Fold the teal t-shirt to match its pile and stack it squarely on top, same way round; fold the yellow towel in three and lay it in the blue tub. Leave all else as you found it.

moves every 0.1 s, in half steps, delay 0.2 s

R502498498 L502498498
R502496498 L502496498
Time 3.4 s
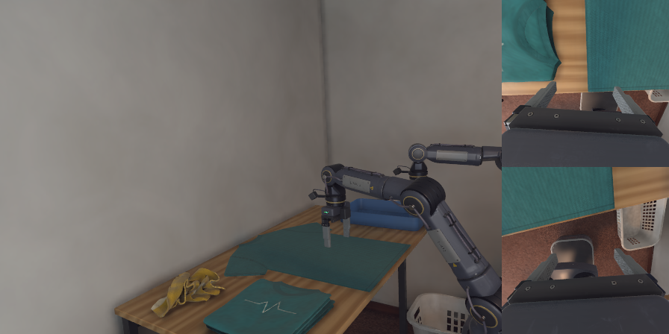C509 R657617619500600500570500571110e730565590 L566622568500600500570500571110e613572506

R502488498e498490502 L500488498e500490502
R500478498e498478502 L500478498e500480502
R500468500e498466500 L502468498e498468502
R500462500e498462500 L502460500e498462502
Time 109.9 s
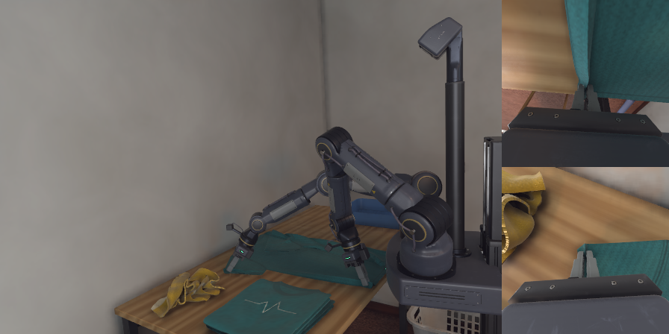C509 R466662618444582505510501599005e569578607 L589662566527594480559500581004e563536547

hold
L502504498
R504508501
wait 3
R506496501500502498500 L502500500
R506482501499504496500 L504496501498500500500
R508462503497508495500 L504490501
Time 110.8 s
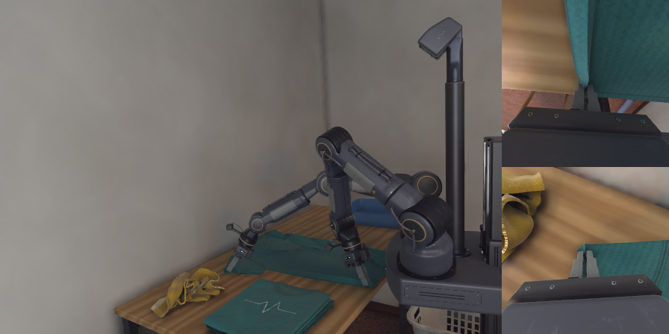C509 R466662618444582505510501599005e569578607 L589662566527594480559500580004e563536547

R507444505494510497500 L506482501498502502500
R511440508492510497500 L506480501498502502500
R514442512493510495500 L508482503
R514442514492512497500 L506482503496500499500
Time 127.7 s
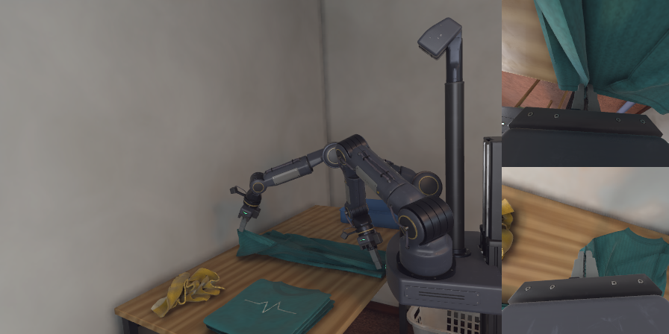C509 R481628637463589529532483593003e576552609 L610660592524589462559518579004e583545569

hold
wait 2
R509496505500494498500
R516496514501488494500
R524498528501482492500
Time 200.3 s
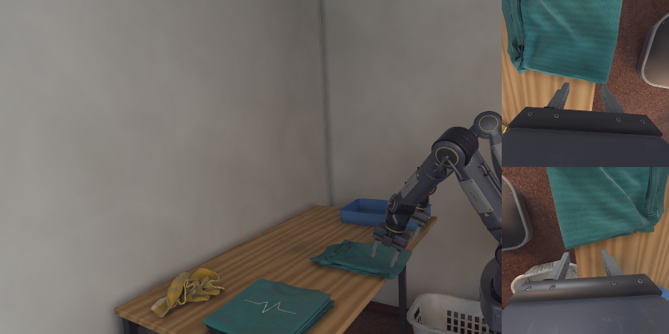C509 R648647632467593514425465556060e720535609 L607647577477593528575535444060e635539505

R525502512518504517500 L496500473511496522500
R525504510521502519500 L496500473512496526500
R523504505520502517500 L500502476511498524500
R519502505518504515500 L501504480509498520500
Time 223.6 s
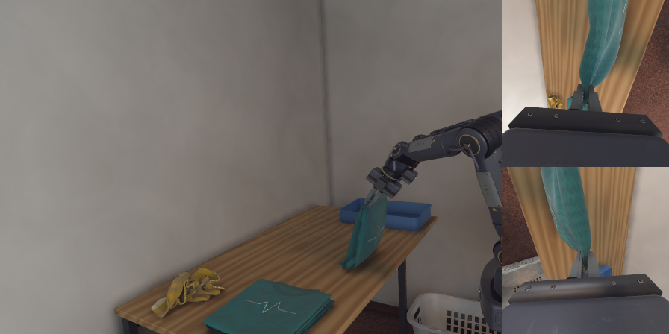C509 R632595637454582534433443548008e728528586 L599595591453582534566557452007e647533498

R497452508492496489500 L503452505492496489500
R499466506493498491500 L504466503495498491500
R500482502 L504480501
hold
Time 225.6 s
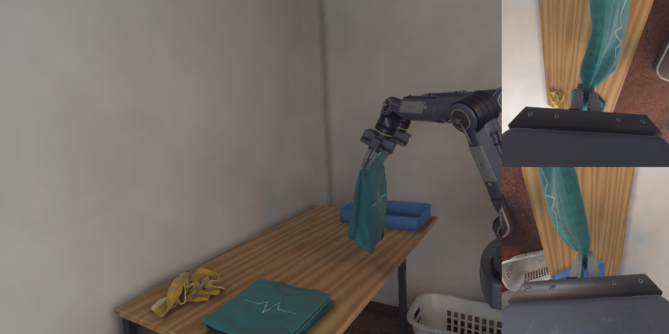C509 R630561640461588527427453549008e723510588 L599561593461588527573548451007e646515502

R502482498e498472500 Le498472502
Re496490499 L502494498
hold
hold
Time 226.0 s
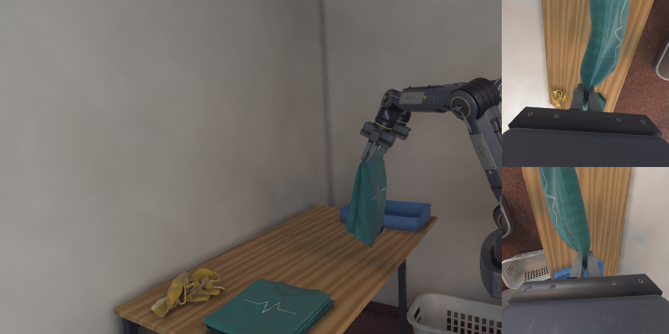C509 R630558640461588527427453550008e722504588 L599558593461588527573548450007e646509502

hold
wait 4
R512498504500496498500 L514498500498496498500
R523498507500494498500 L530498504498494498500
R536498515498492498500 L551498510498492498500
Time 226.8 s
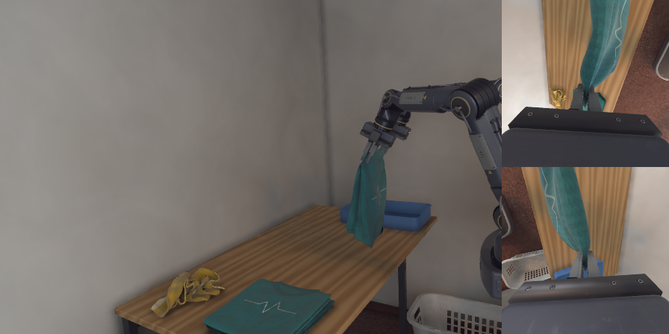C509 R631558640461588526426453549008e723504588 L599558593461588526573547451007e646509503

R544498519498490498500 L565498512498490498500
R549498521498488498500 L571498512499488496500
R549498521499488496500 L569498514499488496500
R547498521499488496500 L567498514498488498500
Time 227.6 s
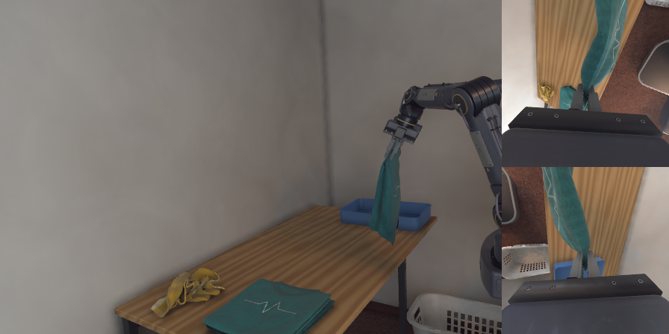C509 R648558649461590519418457538008e737504596 L625558599461590518582543462007e651507509

R547498521498488498500 L569500512499488496500
R548498519501488496500 L569498512499488496500
R550498519501488496500 L569498512499488496500
R548496519499488496500 L569498512499488496500
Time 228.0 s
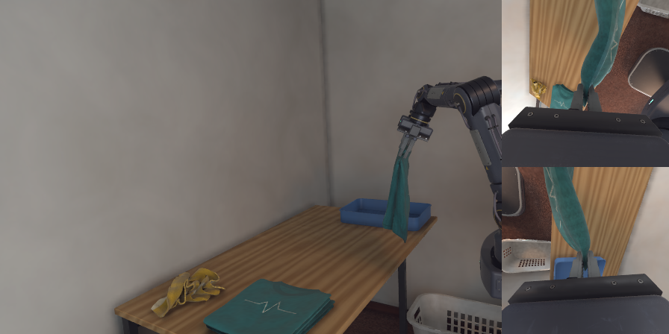C509 R659558654462591515414459530008e744505599 L641558602462591514586541470007e655507515

R548498519499488496500 L569498512499488496500
R546498519499488496500 L567498512499488496500
R548498519498488498500 L567498512499488496500
R546498519498488498500 L567498512501488496500
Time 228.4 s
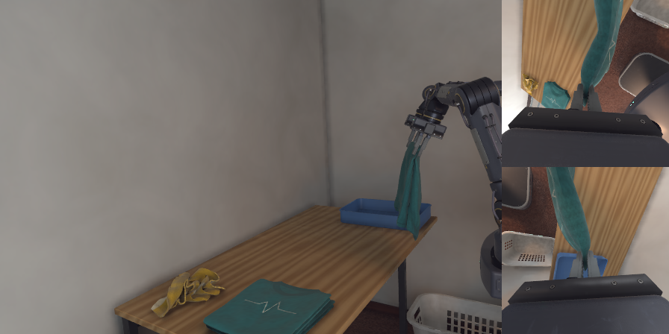C509 R667558658463592511411462523008e749506601 L653558605463592510589539476007e659508522

R548498519501488496500 L569498512500488498500
R546496519501488496500 L567498510498488498500
R548496519501488496500 L569500512499488496500
R548498519499488496500 L567498512501488496500
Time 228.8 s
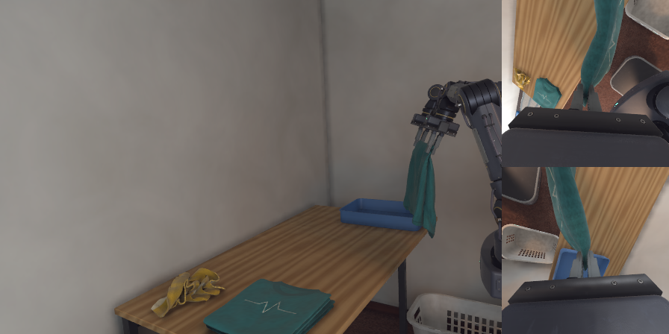C509 R678558663464593507408464515007e752507602 L669558608464593506592536484007e665509529

R546498519499488496500 L565498512501488496500
R536498513498490498500 L555498508499490496500
R527498508500492498500 L540500504
L520498501500496500500
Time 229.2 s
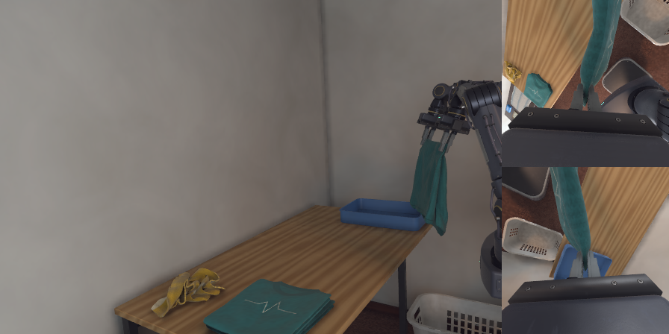C509 R686558667466594503407465509007e753507602 L680558611466594503594534491007e672512536

R504496499
hold
R501498496
hold
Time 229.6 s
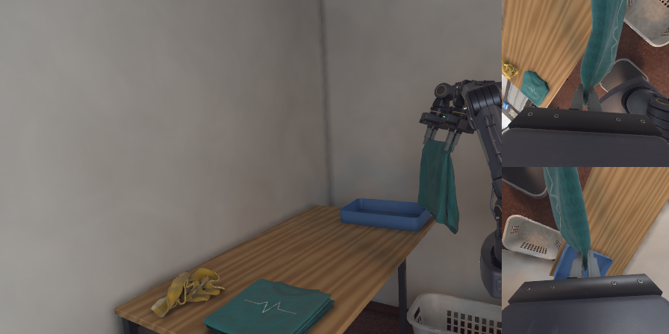C509 R687558668466594503406466508007e753507602 L683558611466594502594534492007e674512538

hold
R501498494
L499498494
R501498494
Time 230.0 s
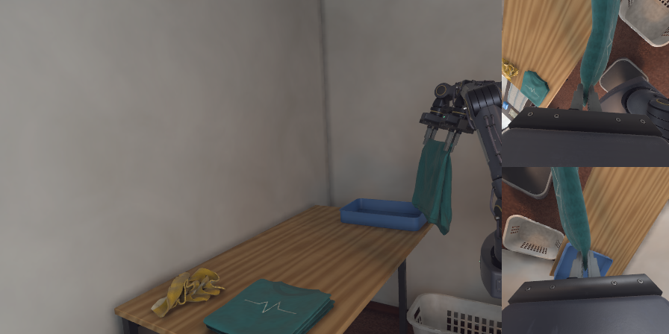C509 R688558668466594503406466508007e753507602 L683558611466594502594534492007e674512538

hold
hold
hold
hold
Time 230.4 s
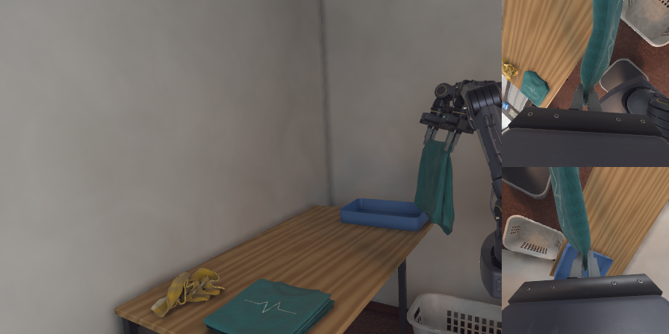C509 R688558668466594503406466508007e754507602 L682558611466594502594534492007e673512537

B501500501
B504500507
B508499516
R496498497 B513499527
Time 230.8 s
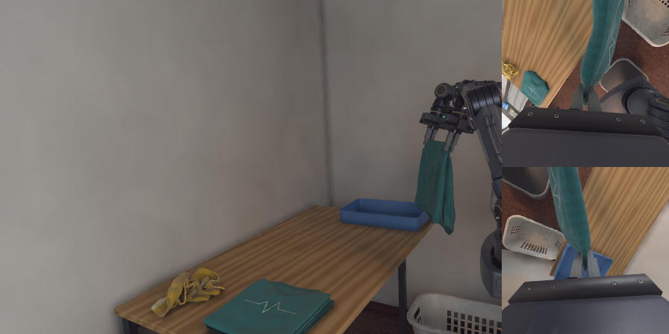C509 R687558668466594503406466507007e753507603 L682558611466594502594534493007e673512537

B518498536
B523498545
B527498554
B531498561
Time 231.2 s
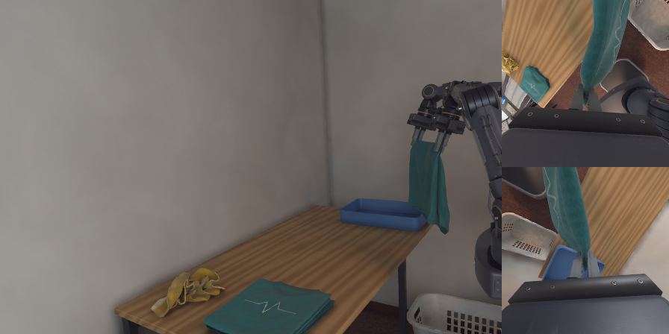C509 R668558668466594500406466498007e740507610 L669558612466594499594534502007e667512537

B534498567
B537498573
B540499579
B542498583
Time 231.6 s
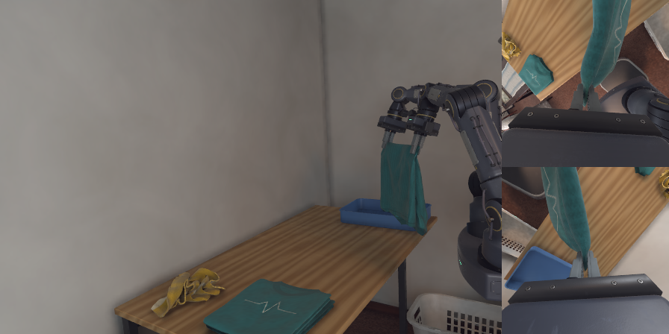C509 R632558665467594493408466481007e714507621 L644558609467594492592534519007e656512536

B543498585
B542498585
B543499586
B543499586
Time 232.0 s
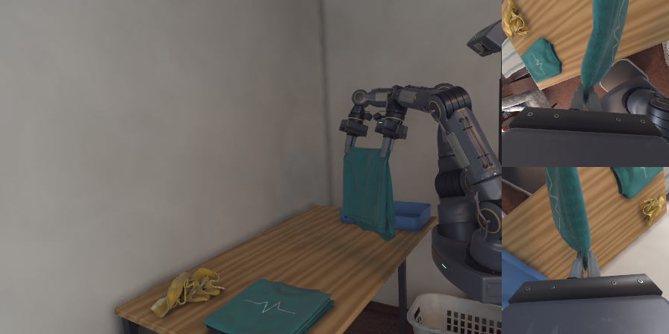C509 R588558650469594485415466459007e678507628 L613558599470594484585534541007e642512531

B542499583
B539498577
B537498575
B533498567
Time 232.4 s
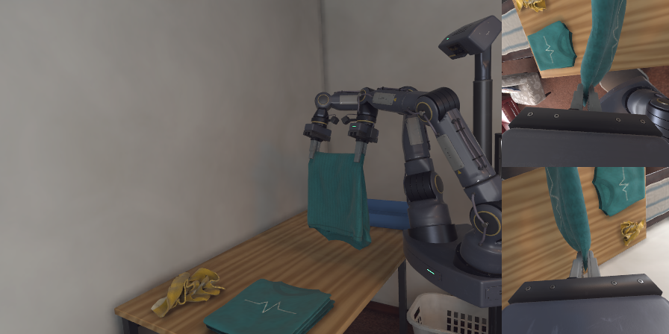C509 R546558622474594478429466438007e642507625 L583558579475594477571534562007e631512522

B530498560
B527498552
B523498545
B518499535
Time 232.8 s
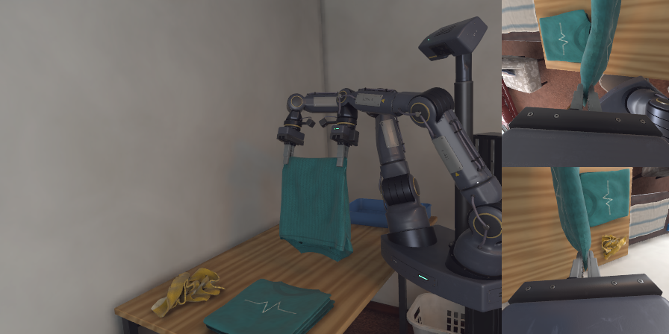C509 R525558602478594474439466428007e617507618 L569558565478594473561534572007e623512515

B512499526
B508499516
B503499507
R504498501
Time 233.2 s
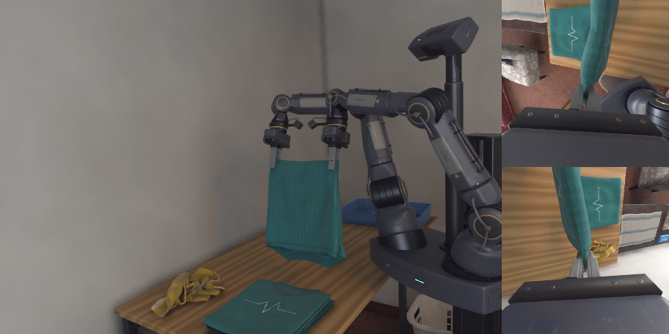C509 R516558589480594472445466423007e606507614 L562558556481594472555534577007e621512511

hold
hold
hold
hold
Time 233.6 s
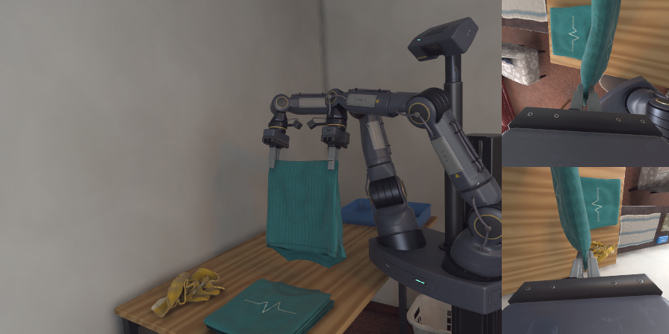C509 R516558590480594472445466423007e605507614 L562558556481594472555534577007e620512511

hold
hold
hold
hold
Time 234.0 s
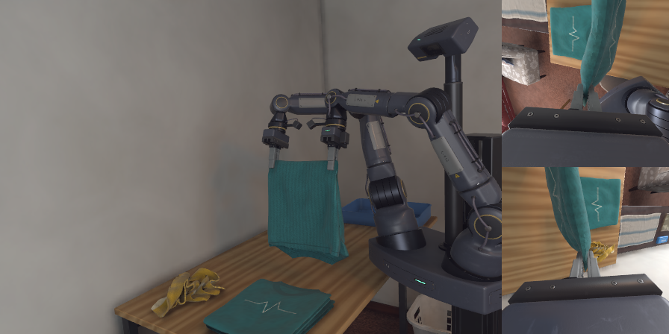C509 R516558590480594472445466423007e605507613 L562558556481594472555534577007e620512511

hold
hold
hold
hold
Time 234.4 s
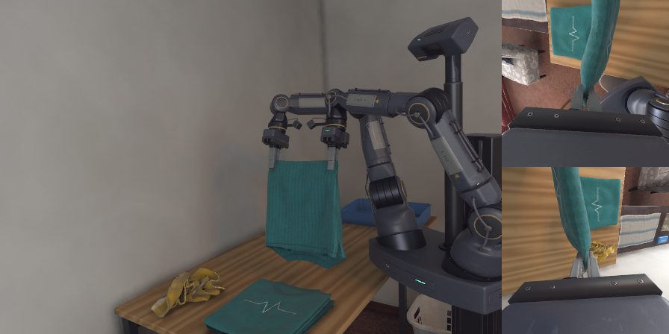C509 R516558590480594472445466423007e605507613 L562558556481594472555534577007e620512511

hold
hold
hold
hold
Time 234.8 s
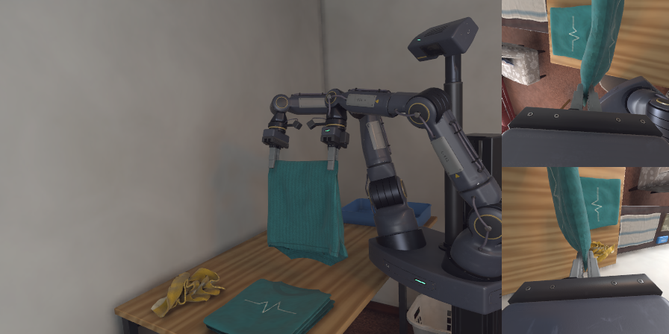C509 R516558590480594472445466423007e605507613 L562558556481594472555534577007e620512511

hold
hold
hold
hold
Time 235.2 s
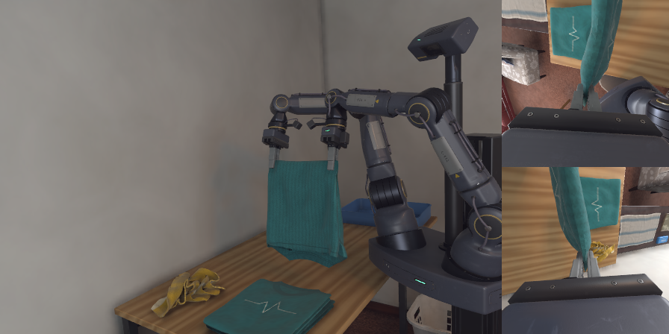C509 R516558590480594472445466423007e605507613 L562558556481594472555534577007e620512511

hold
hold
hold
hold
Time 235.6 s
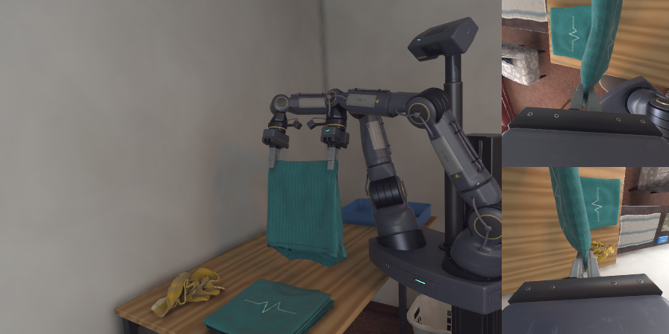C509 R516558590480594472445466423007e605507613 L562558556481594472555534577007e620512511

hold
hold
hold
hold
hold
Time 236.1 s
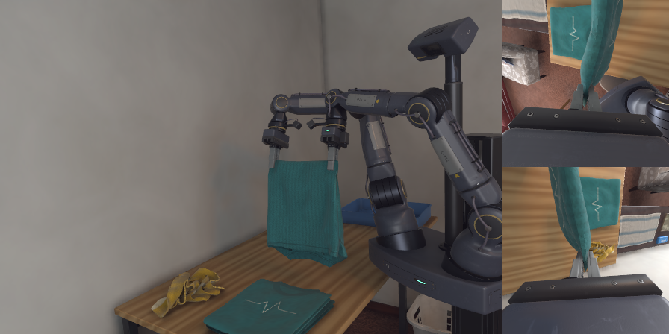C509 R516558590480594472445466423007e605507613 L562558556481594472555534577007e620512511

hold
R502508500502500500500 L502510498502500500500
R500520502502500498500 L502522500504502499500
R500534502505502497500 L500534498507502497500
R500542500507502495500 L498542498507502497500
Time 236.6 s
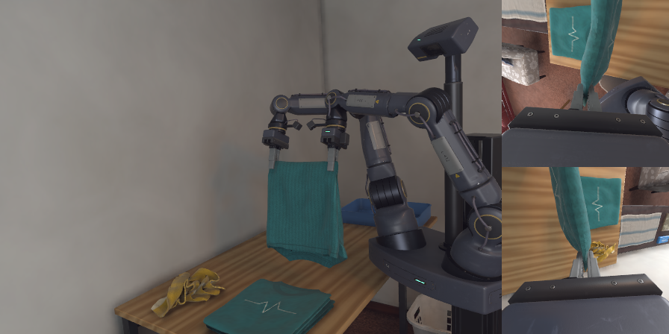C509 R515560590481594473445467423007e605507613 L561560557481594473555533577007e620512510

R500548498509502495500 L497548493509502495500
R497548493509500495500 L495550491509500493500
R496546489509500493500 L494546487509500493500
R494544487509500493500 L494544487509500493500
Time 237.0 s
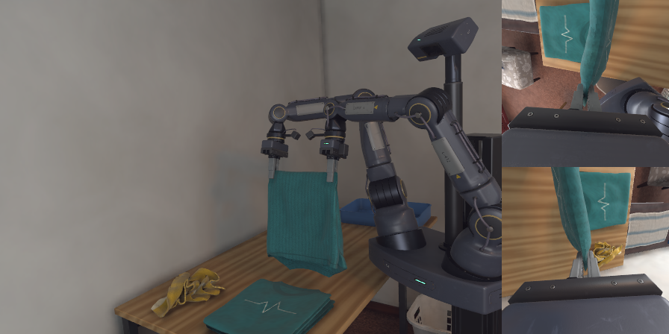C509 R514570590484596478443473423007e602506608 L560570556484596479557527578007e618512507

R490544482509500493500 L492544483511500494500
R489540478509498493500 L491542480511500494500
R486538474509498493500 L485538476509500495500
R484534473509500495500 L484534473509500495500
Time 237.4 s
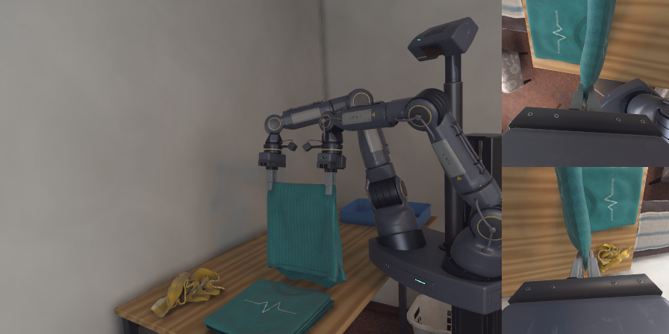C509 R512579586489598484442481421007e595506599 L558579552489598485559519579007e616513502

R482532473509500495500 L482534471507500495500
R480530469509500495500e463512446 L480532469507500495500
R480530469507500497500e463514448 L480532469507500495500
R480530469507500497500 L480530469507498495500
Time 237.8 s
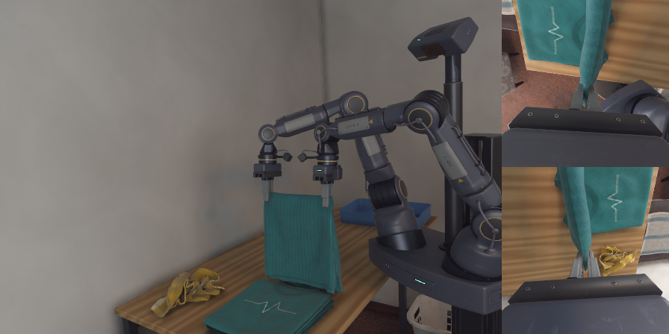C509 R508587581493599490441488420007e588508589 L554587547493599490559512580007e613514498

R480530471507500497500 L482530469507498495500
R480530469507500495500 L482532469507500495500
R482532469507500495500 L480532469509500495500
R482532469507498495500 L480532471509500495500
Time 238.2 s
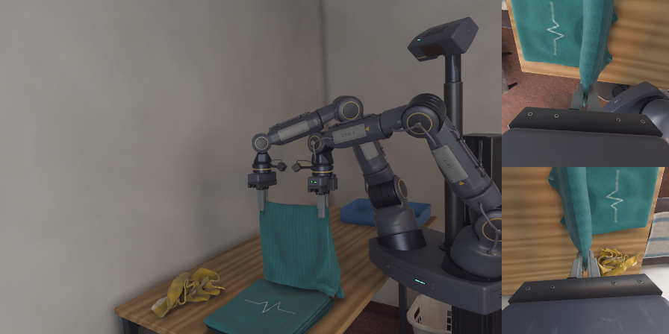C509 R503593575496600495440493420007e581511580 L549593541496600495559506580007e609517494

R482532471509498495500 L482532471507500495500
R482532471509500493500 L482534471507500495500
R480532469509500493500 L480532471509500495500
R480532471509500495500 L480534471509500493500
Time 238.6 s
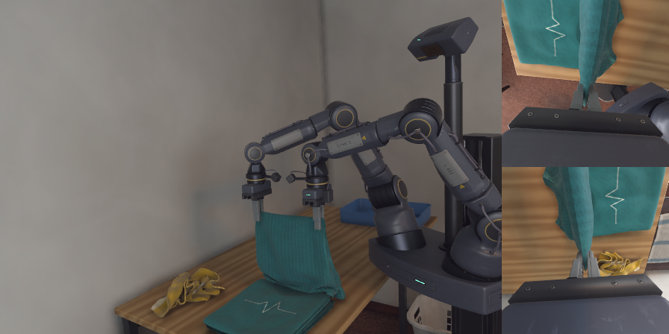C509 R499601569500600500441500419007e573517572 L545601535500600500559500580007e605520490

R482532471509500495500 L482532471509500493500
R482532471509500495500 L482532471509500495500
R482532471509500493500 L482532471509500495500
R482532473507500493500 L482532471509500495500
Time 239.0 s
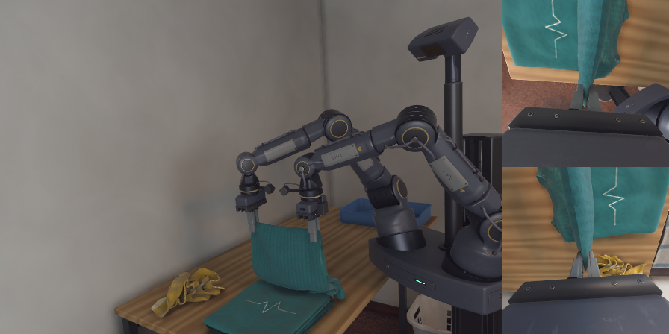C509 R494608562504600506441508420007e566524565 L540608529505600506559492580007e601524485

R482532473507500493500e465548465 L482534471509500493500
R482532473507500495500 L482532473507500495500
R485524476507500497500 L485526478505500495500
R490518482505500497500 L490518482505500497500
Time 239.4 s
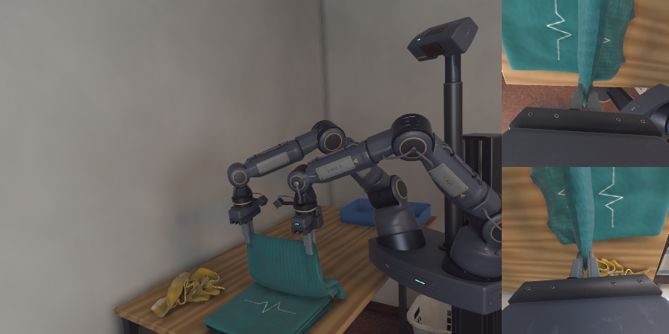C509 R490616556509599512441515421007e560533558 L535616522509599512559485579007e596529481

R497508492 L497508492
hold
L502498500
hold
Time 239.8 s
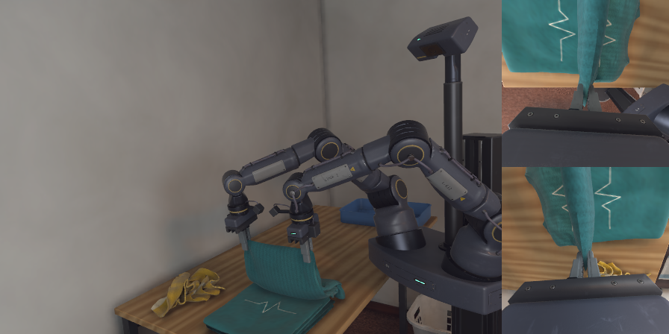C509 R489618555511599513441517421007e557536556 L534617521510598514559483579007e594531479

R502498500502500500500
hold
hold
hold
hold
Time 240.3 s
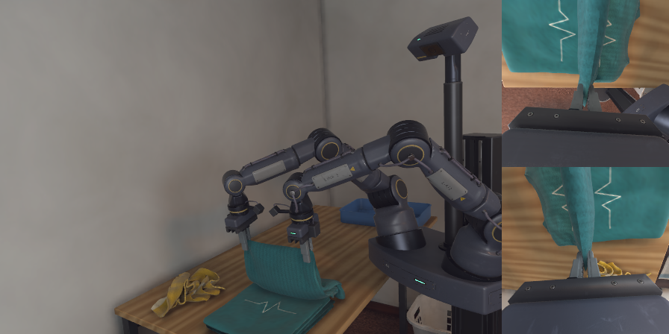C509 R489618555510598514441517421007e557536556 L534617521510599514559483579007e594531479

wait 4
R504496503 L504498503 B501501500
R505496505 L505498505 B502501500
R507498505 L507498505 B503502500
R507500505 L507500507 B504502500
R509498509 L509498509 B505503500
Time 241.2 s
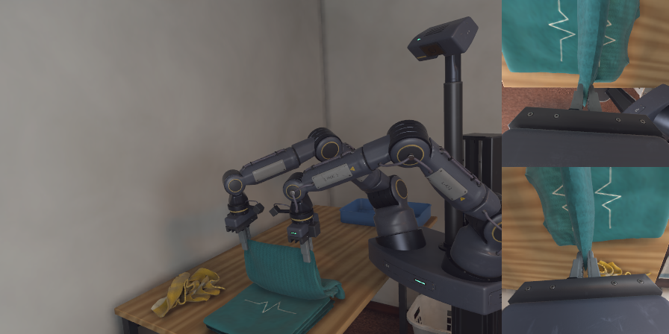C509 R489617555510598514441517421007e557536556 L534617521510599514559483579007e594531479

R510498512 L510498512 B506504500
R512498512 L512498512 B507505499
R514498512 L514498514 B508505499
R514496516 L514498514 B508505500
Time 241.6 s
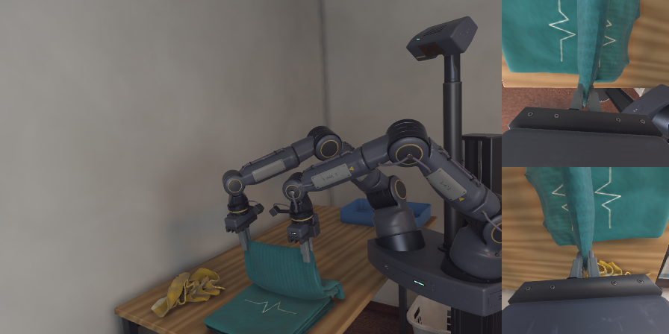C509 R489617555510598514441517421007e557534555 L534617521510599514559483579007e593530478

R514498518 L514498516 B509506500
R515498518 L517498519 B510507499
R517498519 L517500521 B511507499
R519498521 L517500521 B511507500
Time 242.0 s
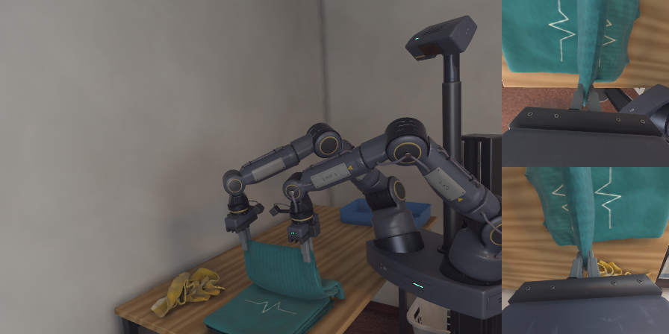C509 R489617555510598514441517421007e556531553 L534617521510599514559483579007e591529475

R519498523 L519498523 B511507500
R519498523 L521498523 B512508499
R521498525 L521498525502498500500 B513509499
R521498523e511490506 L521500523 B514509499
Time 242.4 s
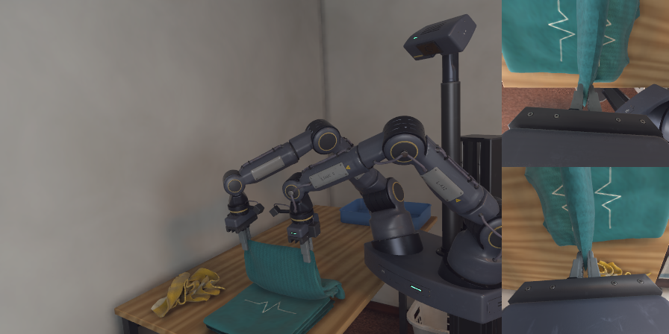C509 R489617555510599514441517421007e555528550 L535617521510599514559483579007e588528473

R521496525500498500500e511488506 L523498526 B514509500
R523498526 L522498528 B515509499
R522498528 L522498528 B514510499
R524498528 L524498528 B515510499
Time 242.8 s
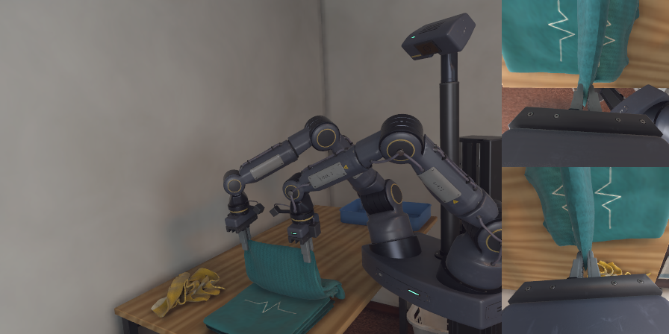C509 R489617555510599514442517421007e554525547 L534617521510598514559483579007e585527469

R522496528 L523498526 B515510500
R522498528 L522498528 B515509500
R522498528 L522500529 B515510499
R525498526 L524498530 B515510499
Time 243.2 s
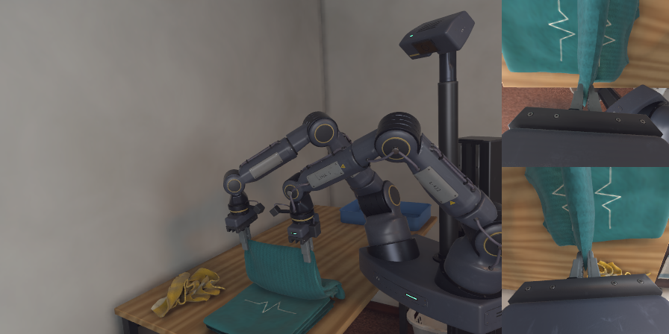C509 R489617555510599514441517421007e552522544 L534617521510598514559483579007e582525466

R523498526 L524498528 B515510499
R522498528 L523498526500498500500 B515509499
R522498529 L522498528 B515510499
R522498528e509492507 L520498527 B515510499
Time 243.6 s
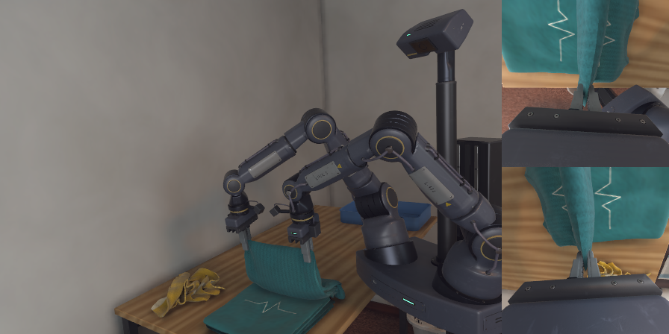C509 R489617555510599514441517421007e550519542 L535617521510598514559483579007e579524463

R523498526e509494505 L523498526 B514510500
R521498523 L523500524 B513509500
R521498525 L523500526 B513508499
R521496523 L521498525 B514508499
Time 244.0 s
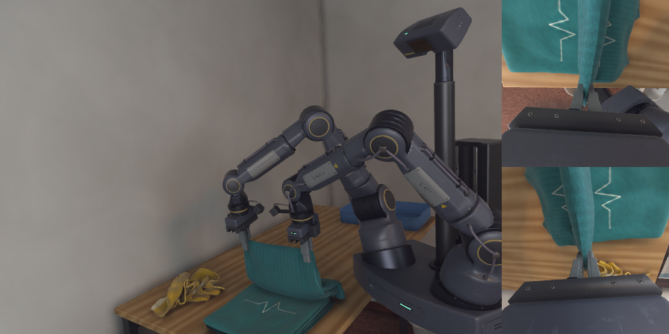C509 R489618555510599514441517421007e549517538 L535618521510598514558483579007e576524461

R519498523502498498500 L517498523 B513508499
R517498521 L517498521 B512508500
R517498519 L519498519 B511507499
R519498519500500500500 L519498519 B511507500
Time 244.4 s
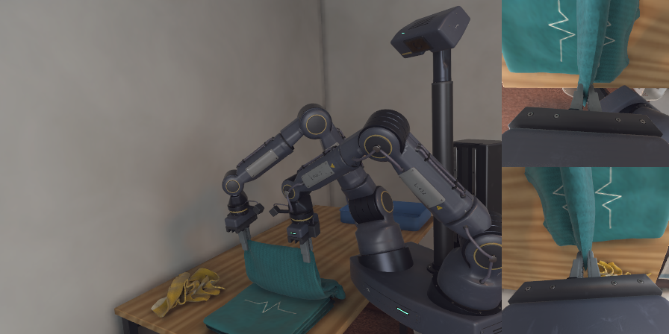C509 R489617555511598514442518421007e547515537 L534617521510599514559483579007e572523459

R515498518 L516498516 B510507499
R514498516 L514498516 B509506500
R514498514 L514498514 B508505499
R514498512 L512498514 B507505500
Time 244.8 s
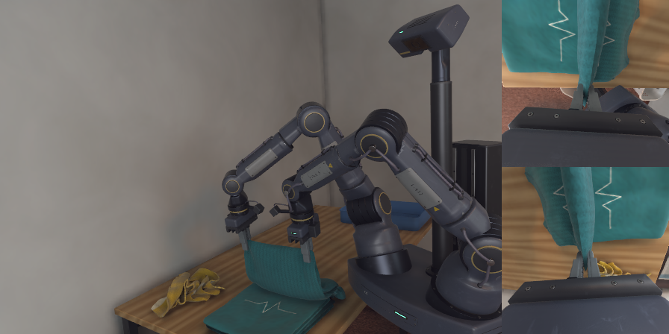C509 R489617555511598514441517421007e546514535 L535617521510598514559483579007e570523457

R512498512 L512498512 B507505500
R509496507 L511498510 B506504500
R509498509 L509500507 B505503499
R507498507 L507500507 B504502499
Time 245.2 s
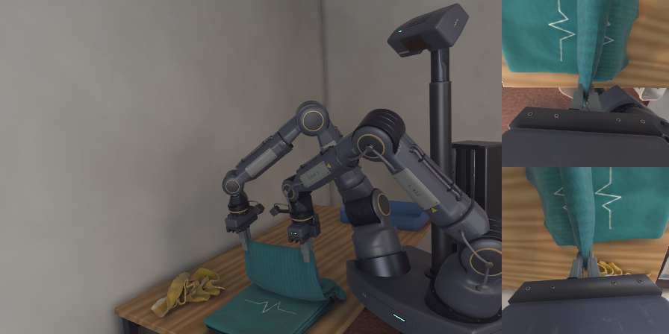C509 R489617554511598514441517421007e545513534 L535617521510598514559483579007e569523456

R507498505 L507498505 B503502500
R506498503
hold
hold
